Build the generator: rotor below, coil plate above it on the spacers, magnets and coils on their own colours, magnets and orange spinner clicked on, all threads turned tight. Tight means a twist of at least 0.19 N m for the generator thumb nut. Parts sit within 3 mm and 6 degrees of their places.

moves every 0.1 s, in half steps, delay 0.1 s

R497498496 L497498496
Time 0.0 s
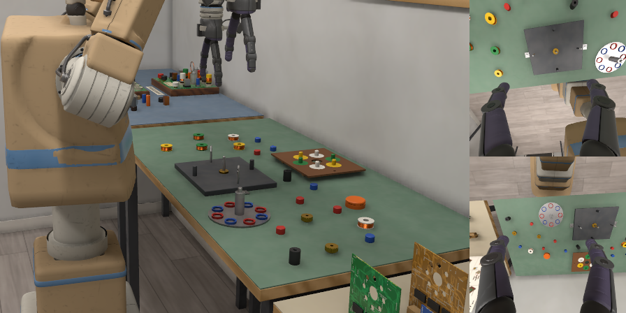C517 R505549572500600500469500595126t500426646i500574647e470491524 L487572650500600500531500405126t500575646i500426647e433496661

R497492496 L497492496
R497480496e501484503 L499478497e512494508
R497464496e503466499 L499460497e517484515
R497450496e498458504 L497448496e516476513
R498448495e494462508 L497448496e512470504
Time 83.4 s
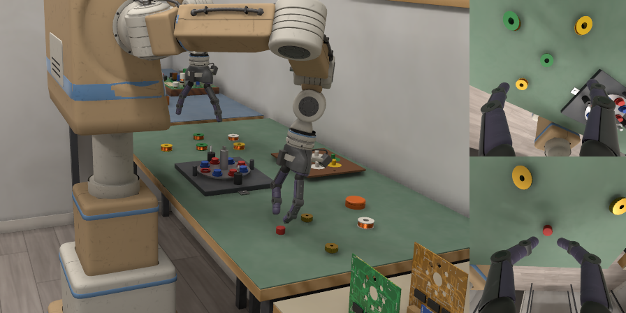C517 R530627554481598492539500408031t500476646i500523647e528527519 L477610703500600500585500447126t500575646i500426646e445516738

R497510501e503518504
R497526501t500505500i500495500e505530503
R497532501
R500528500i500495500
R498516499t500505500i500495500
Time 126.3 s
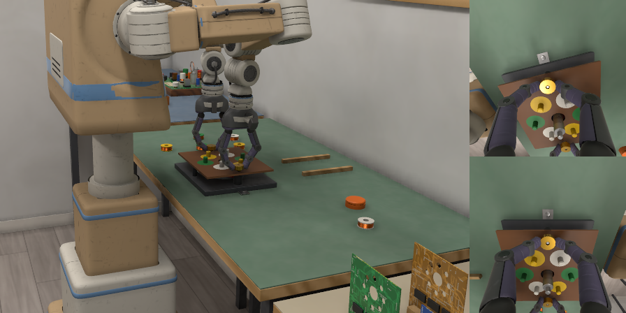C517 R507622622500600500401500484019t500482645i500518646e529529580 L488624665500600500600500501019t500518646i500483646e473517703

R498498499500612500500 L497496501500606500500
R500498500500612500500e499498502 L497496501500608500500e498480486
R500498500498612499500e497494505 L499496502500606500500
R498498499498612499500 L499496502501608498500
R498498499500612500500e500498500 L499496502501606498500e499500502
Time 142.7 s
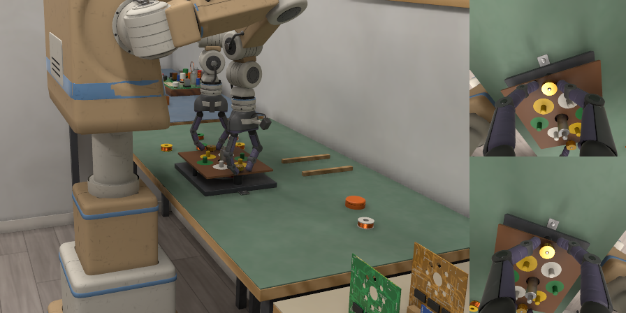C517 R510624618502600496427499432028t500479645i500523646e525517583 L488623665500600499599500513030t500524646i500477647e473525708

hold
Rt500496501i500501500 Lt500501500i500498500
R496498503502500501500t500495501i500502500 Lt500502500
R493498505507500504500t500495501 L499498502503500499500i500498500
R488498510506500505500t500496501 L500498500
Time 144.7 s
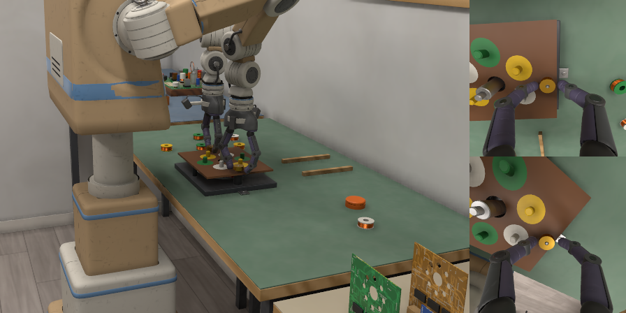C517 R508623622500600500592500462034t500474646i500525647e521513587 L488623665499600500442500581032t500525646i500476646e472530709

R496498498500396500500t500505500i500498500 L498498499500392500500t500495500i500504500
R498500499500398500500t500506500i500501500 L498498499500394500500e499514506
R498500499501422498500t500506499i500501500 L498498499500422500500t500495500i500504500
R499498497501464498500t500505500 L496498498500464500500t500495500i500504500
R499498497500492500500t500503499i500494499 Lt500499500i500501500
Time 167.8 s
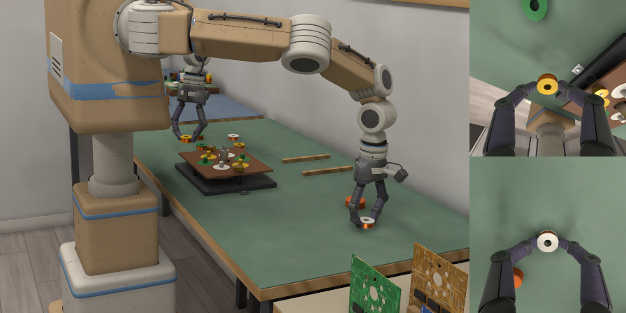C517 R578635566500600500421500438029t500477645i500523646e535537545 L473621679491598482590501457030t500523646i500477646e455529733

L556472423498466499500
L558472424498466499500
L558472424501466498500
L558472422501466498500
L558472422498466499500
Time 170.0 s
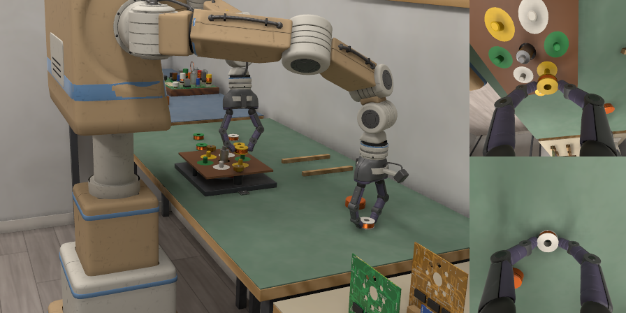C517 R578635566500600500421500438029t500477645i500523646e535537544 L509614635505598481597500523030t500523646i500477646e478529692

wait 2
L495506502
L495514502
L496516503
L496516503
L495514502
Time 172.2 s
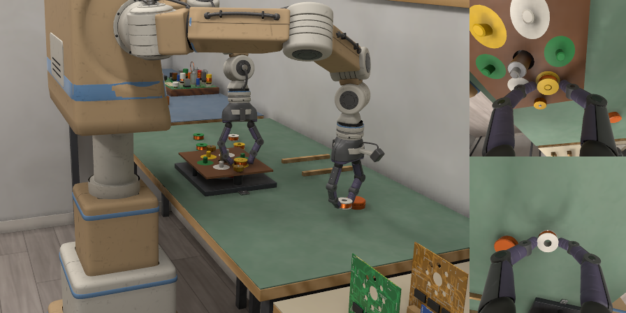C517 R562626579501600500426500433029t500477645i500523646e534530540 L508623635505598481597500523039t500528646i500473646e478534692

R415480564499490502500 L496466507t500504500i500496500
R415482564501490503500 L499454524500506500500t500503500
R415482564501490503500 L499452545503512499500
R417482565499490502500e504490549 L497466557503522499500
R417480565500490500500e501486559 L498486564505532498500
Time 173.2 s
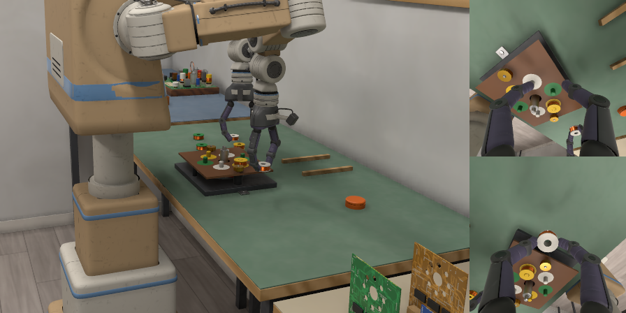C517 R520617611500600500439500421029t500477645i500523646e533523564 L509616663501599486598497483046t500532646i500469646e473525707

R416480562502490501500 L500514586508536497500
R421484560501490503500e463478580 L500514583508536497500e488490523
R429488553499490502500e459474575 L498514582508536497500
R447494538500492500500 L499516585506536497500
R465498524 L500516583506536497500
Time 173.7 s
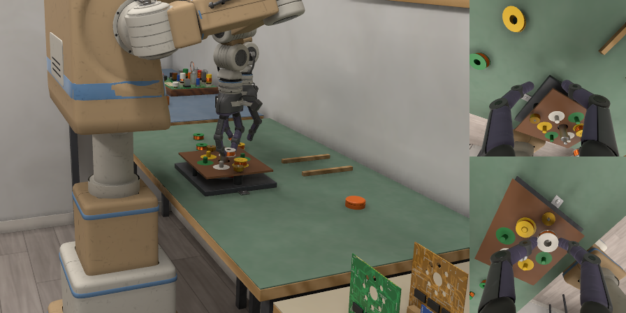C517 R498614628500600500447500415029t500477645i500523646e522519589 L509621690499600493585497447046t500532646i500469646e468523717

R486500511 L500514579508536497500
L501512572508536497500e489514521
L499512563508534497500e490518520
L497512553506530497500e491518518
L498512539505518498500e495518509
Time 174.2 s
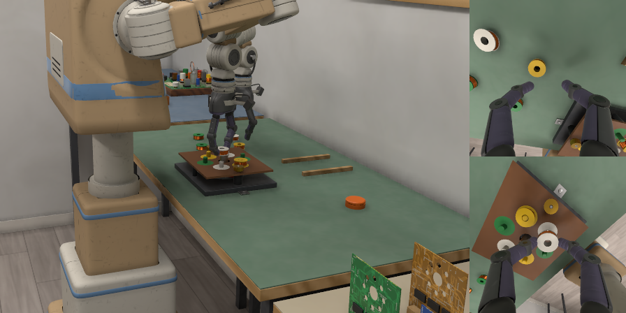C517 R496614630500600500448500415029t500477645i500523646e521519590 L509626709500600499564499423046t500532646i500469646e464525723

L498510530503506499500
L499508515
R499494497
L497498496
hold
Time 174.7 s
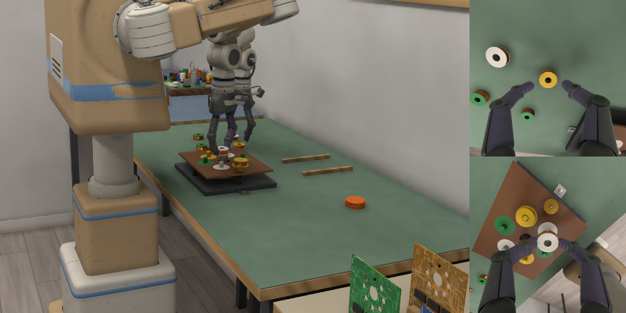C517 R496614630500600500448500415029t500477645i500523646e522520590 L509628713500600500562500422046t500532646i500469646e463527724

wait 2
R499498497 L500496496
R500498496 L501496494
hold
L498496495
R499498497
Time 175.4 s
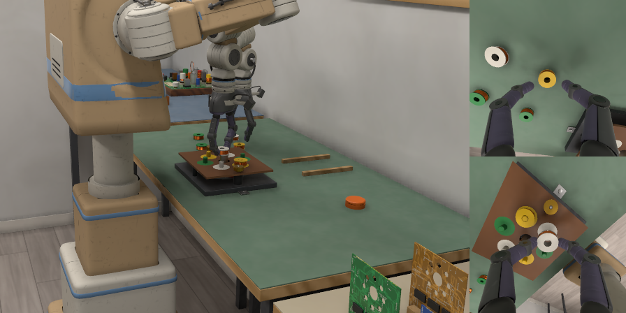C517 R496614630500600500448500415029t500477645i500523646e522520590 L509628713500600500562500422046t500532646i500469646e464527723

hold
R499500497 L498502499
R498508499 L496514498
R498514499 L496526498t500495500i500504500
R498516499 L496530498
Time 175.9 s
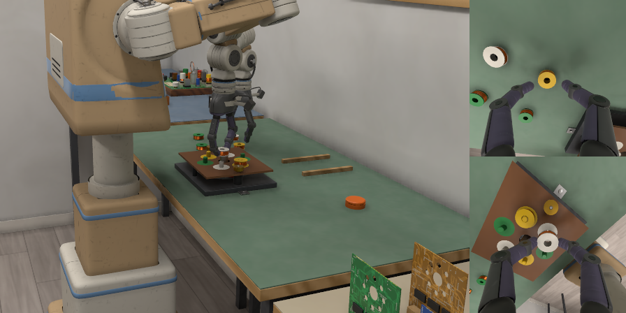C517 R496616630500600500448500415029t500477645i500523646e522521590 L509630713500600500562500422046t500532646i500469646e464529723

R496516498 L496526498t500495500i500504500
R496514498 Lt500495500i500504500
R499512497 L497500496t500495500i500504500
R499512497 Lt500495500i500504500
R499514497 Lt500499500i500501500
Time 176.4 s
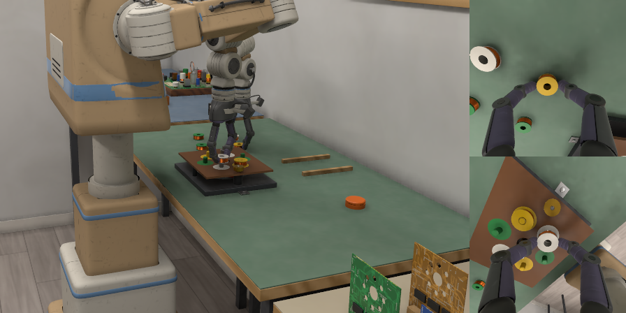C517 R496620630500600500448500415029t500477645i500523646e522524591 L509635713501600500562500422033t500524646i500474646e465532723

R499514497 Lt500495498i500508498
R499512497 Lt500490496i500515495
R499506497 Lt500487495i500520493
Li500519494
Lt500488496i500519494
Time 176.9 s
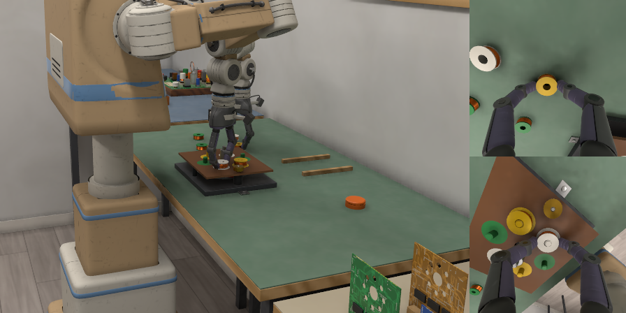C517 R496624630500600500448500415029t500477645i500523646e522526592 L509635713500600500562500422030t500522645i500476646e465532723

hold
Rt500509498i500488497 L497494496
Rt500502499i500497499 L497482494
R497498496t500498500i500501500 L493468483500502500500
R497496496t500496500i500503500 L485458456500506500500
Rt500496500i500503500 L475454431500508500500
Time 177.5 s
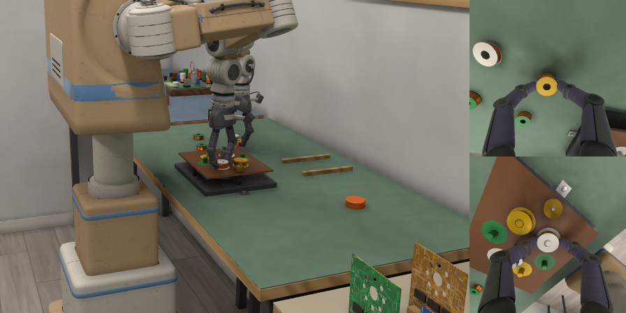C517 R496623630500600500448500415034t500475645i500525646e522526592 L507630708501600500561500420029t500522645i500476646e464528723

L468460414500510500500
R500490496t500498500i500502500 L467468408500512500500
R505478494i500502500 L467470408500512500500
R516472490500498500500t500492500i500509500 L464470405499512502500
R538474484501488498500t500490500i500510500 L465472403501512503500
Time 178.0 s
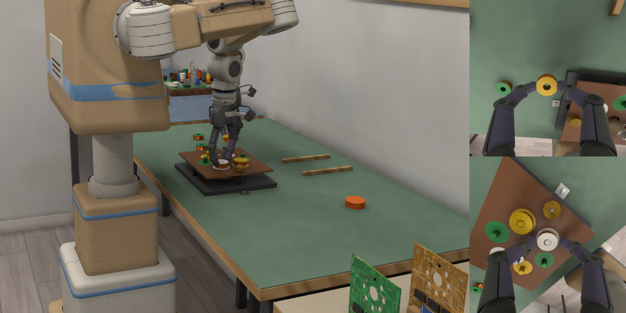C517 R498620629500600500448500414042t500470646i500529646e523524590 L499621684501600500552499414029t500522645i500476646e467522718

R557480473502478496500 L466474406499510502500
R574492466500470496500 L466474406499510502500
R585502463498466495500 L467474406500512500500
R591506459500464496500 L467476411500512500500
R594508459501464494500 L471482422499512502500
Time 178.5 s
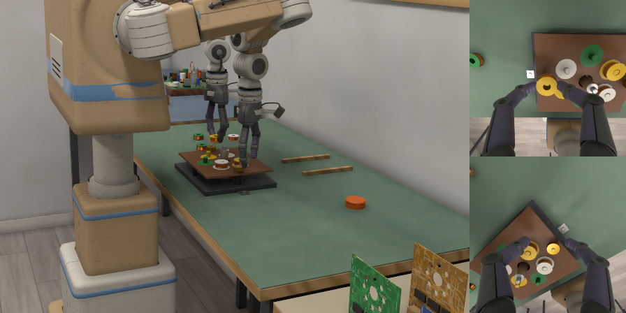C517 R519619621503600500474501403059t500462646i500537646e529520576 L490614659501600501542500409029t500522645i500476646e474519703

R596508458501464494500e514494455 L478494446
R596508458499462493500 L486502470
R598510459499462493500 L493502487
R595510461501464494500
R593508460501462494500e510518463
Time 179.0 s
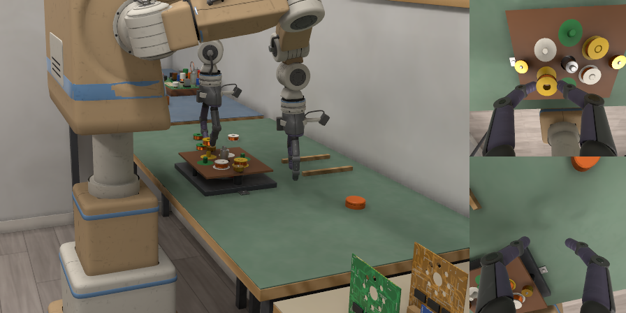C517 R546622610507600502508502400059t500462646i500537646e532520565 L487614651500600500540500408029t500522645i500476646e476519696

R595508459501462494500e511534465
R593508460499464493500e508532475
R588508460499462493500e506532485
R574508466499464493500e506532488
R556508475501472494500e503532495
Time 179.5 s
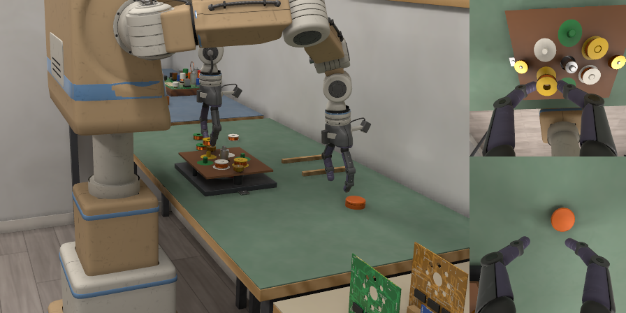C517 R571625599511599505541501409059t500462646i500537646e534528557 L488614651500600500540500408029t500522645i500476646e476519696

R541508483500484496500
R526508489
R511504497
hold
hold
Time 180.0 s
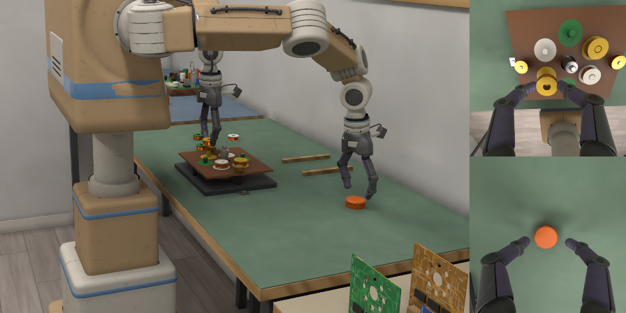C517 R578628596512599506547500412059t500462646i500537646e535531558 L487614651500600500540500408029t500522645i500476646e476519696

hold
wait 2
R495494502 L495498504
R494494503
hold
hold
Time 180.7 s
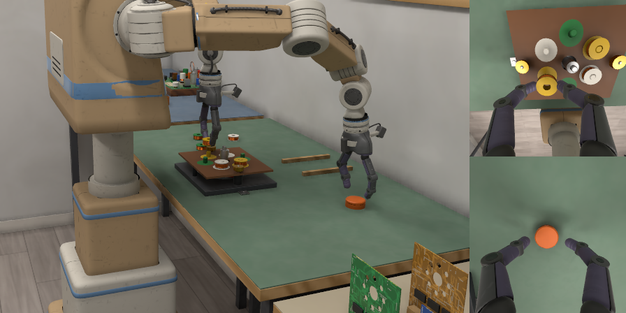C517 R578627597512599506547500412059t500462646i500537646e535531558 L487614651500600500540500408029t500522645i500476646e476519697

hold
L496506500
L496514500
L496516500
L496516500
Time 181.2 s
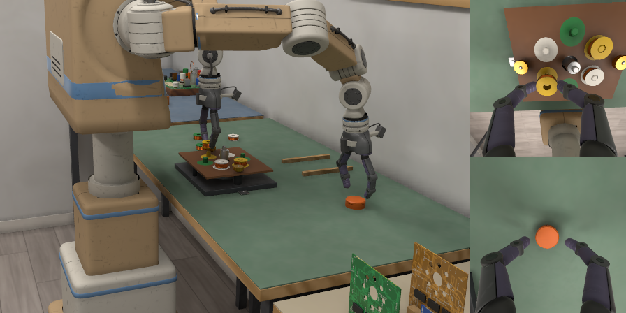C517 R578627597512599506547500412059t500462646i500537646e535531558 L487617651500600500540500408029t500522645i500476646e476520696

L496514503
L497512501
L497512501
L497514501
L497514501
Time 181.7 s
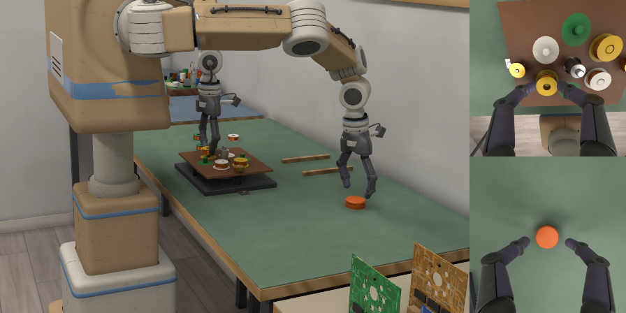C517 R578627597512599506547500412059t500462646i500537646e535531558 L487621651500600500540500408029t500522645i500476646e477524696

L496514500
hold
hold
R496512500 Lt500491498i500515496
R495526502t500505500i500495500 L496498503t500497499i500505499
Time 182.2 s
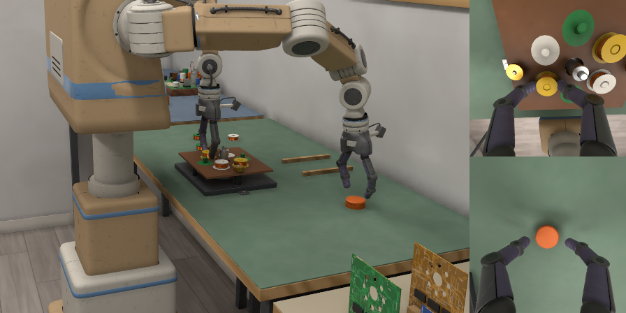C517 R578629597512599506547500412059t500462646i500537646e535532559 L487623651500600500540500408029t500522645i500476646e477526695

R495532502 Lt500501500i500499500
R497528501 L497498501t500503500i500497500
R497516501t500504500i500495500 L497496501t500503500i500496500
Rt500504500i500495500 L496492503
R496496500t500504500 L496480507t500503500i500499500
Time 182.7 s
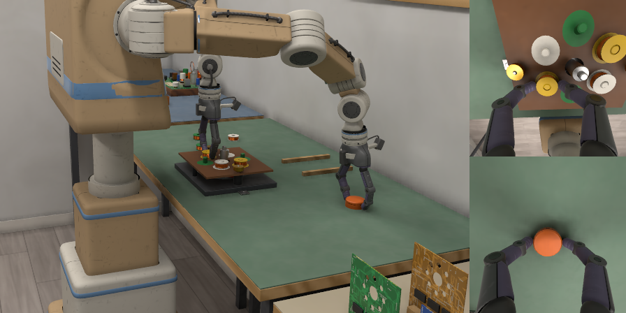C517 R578635597512599506547500412047t500468646i500532646e534536560 L487623651500600500540500408036t500525646i500473646e477526695

Rt500499500i500499500 L494470515t500505500i500497500
Rt500513497i500480495 L493468548499500502500t500505500
Rt500527490i500461483 L488474584497500505500
Rt500537483i500450471 L485492603496500507500t500502500
Ri500451472 L486504610496500507500
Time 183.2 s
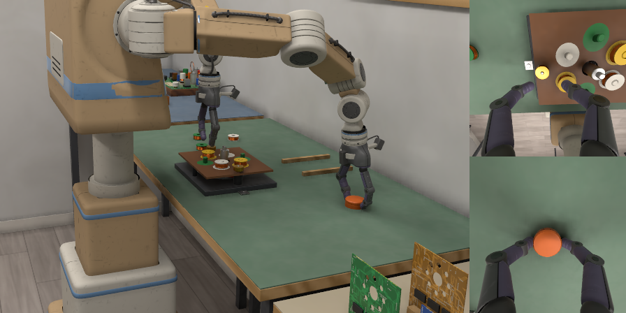C517 R578635597512599506547500412040t500471645i500528646e534536560 L485617667497600498540499408045t500531646i500470646e470521712

Rt500536484i500450472 L485510612498500508500
L485512612498500508500
L486512610498500508500
L485512607499500506500
L487512608499500506500
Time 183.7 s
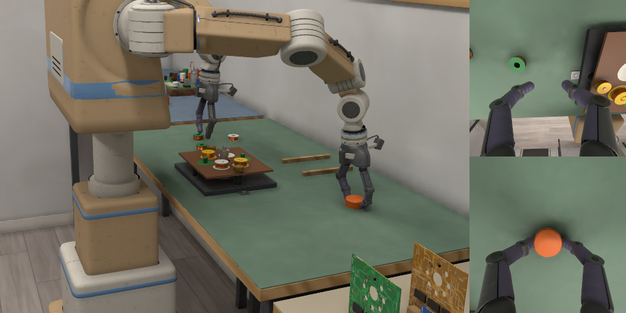C517 R578635597512599506547500412040t500472645i500528646e534536560 L481621697490599495540500408046t500532646i500469646e455522732

L486512610498500508500
L486512610498500508500
L487512608499500506500e469516525
L486512605499500506500e477520518
L486512596498500508500
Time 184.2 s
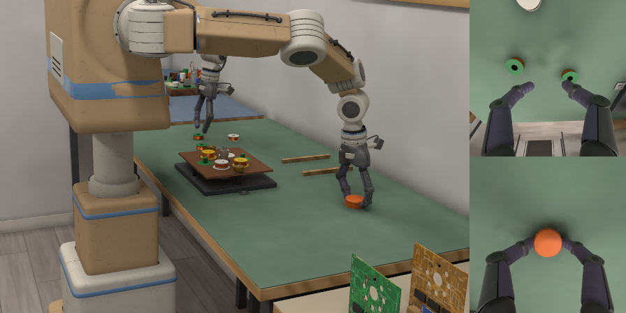C517 R578635597512599506547500412040t500472645i500528646e534536560 L477625727483598492540499408046t500532646i500469646e444526741

L491512570
L494510542
L495506518
hold
hold
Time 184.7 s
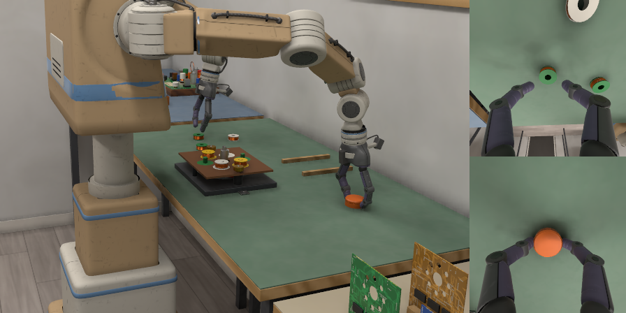C517 R578635597512599506547500412040t500472645i500528646e534536560 L476628738481598492540500408046t500532646i500469646e444528741

L499496497
hold
hold
R497498496 L500496496
R498498495 L501496494
hold
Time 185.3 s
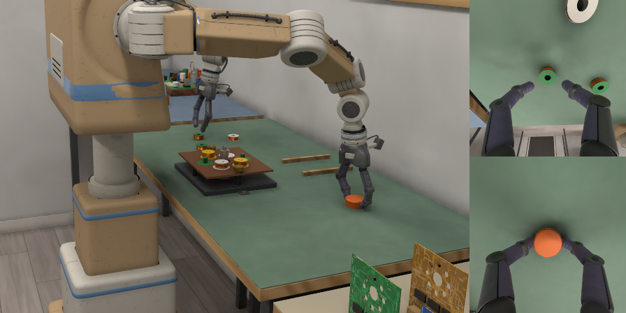C517 R578635597512599506547500412040t500472645i500528646e534536560 L476628738481598492540500408046t500532646i500469646e444528741

hold
hold
L495512497
L494526499t500496500i500504500
L496530500
L496526498t500496500
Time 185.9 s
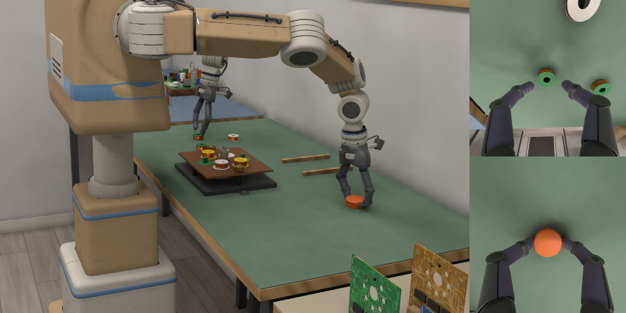C517 R578635597512599506547500412040t500472645i500528646e534536560 L476632738481598492540500408043t500530646i500471646e445531741

L497516496t500496500i500504500
Lt500496500i500504500
Lt500496500
Lt500496500i500504500
Lt500499500i500502500
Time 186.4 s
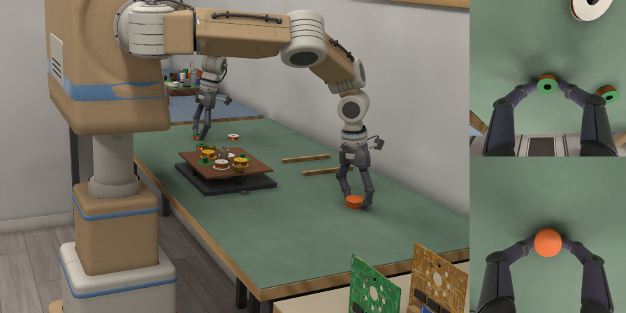C517 R578635597512599506547500412040t500472645i500528646e534536560 L476635738481598492540500408032t500524646i500475646e445532741

Lt500494498i500509497
Lt500489496i500517494
Lt500487496i500519494
L498494499
L499482493
L503470481i500518494
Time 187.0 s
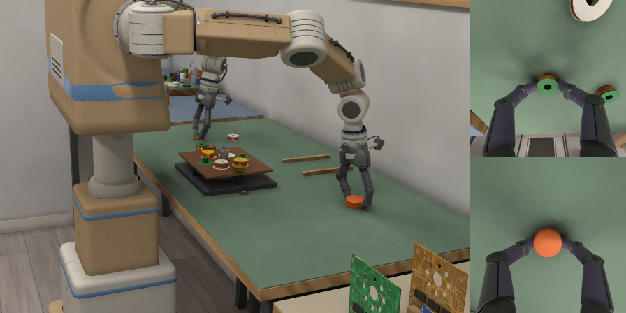C517 R578635597512599506547500412040t500472645i500528646e534536560 L476634738481598492540500408029t500523646i500477646e445532741

L515464454500492500500
L525460425500484500500
L532464408500478500500
L535474403500478500500
L535480399499478502500
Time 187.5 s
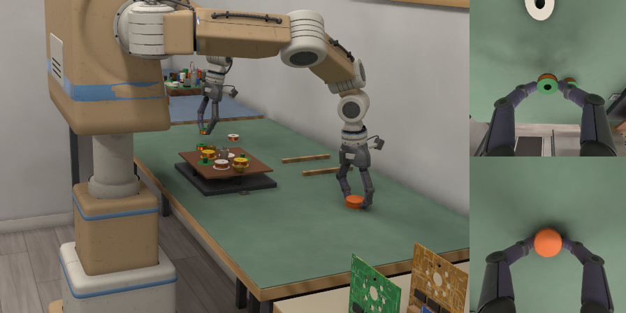C517 R578635597512599506547500412040t500472645i500528646e534536560 L484625718483598490553500415029t500523646i500477646e450528737

L536480397497476501500
L536480399498476499500
L535480399500476500500
L536480397500478500500
L535478399498478499500e546490443
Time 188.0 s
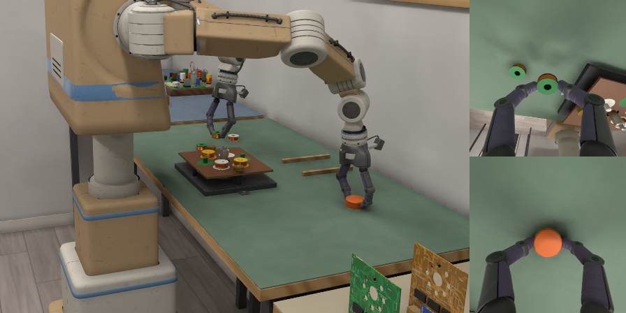C517 R578635597512599506547500412040t500472645i500528646e534536560 L494621691485598486570501428029t500523646i500477646e462529725

L534478400498478499500e543490439
L536480401500478500500e544496433
L535480399500476500500
L536480401499476497500
L533482407499476497500
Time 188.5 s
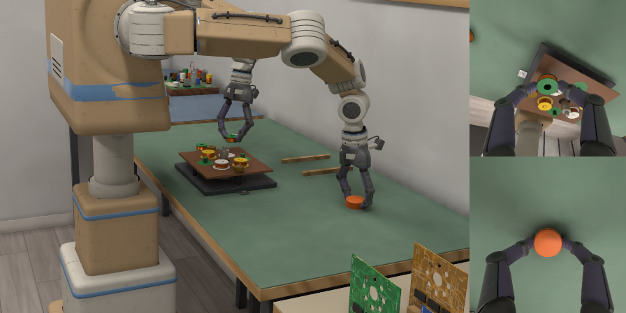C517 R578635597512599506547500412040t500472645i500528646e534536560 L505616664489598483583500445029t500523646i500477646e473528707

L530484412498476499500
L520492436500484500500
L511498461
L504500484
hold
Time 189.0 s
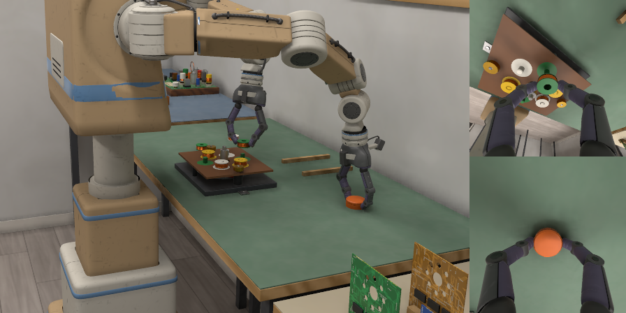C517 R578635596512599506547500412040t500472645i500528646e534536560 L511614648490598482589501455029t500523646i500477646e478529693

hold
L496498503498500499500
hold
hold
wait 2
L495496502
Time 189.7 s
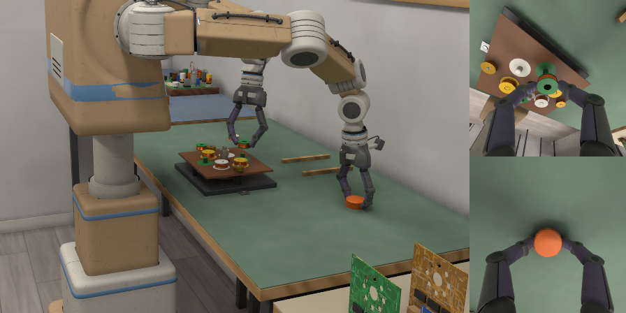C517 R578635597512599506547500412040t500472645i500528646e534536560 L511614648491598482589500455029t500523646i500477646e478529694

Rt500535485i500450471 L493498505
hold
hold
hold
L496504500
L494512499
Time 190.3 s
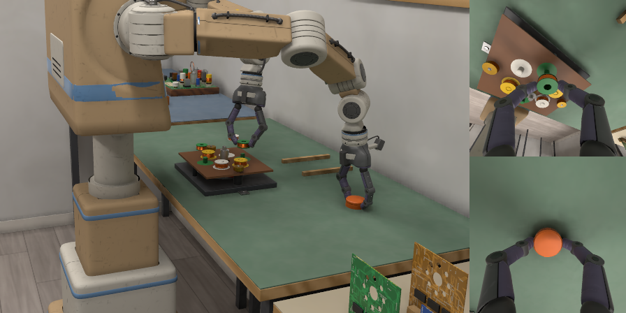C517 R578635597512599506547500412040t500472645i500528646e534536560 L511615649491598482589500455029t500523646i500477646e477529695

L493516501
L495516502
L497514501
L496512500
L495512502
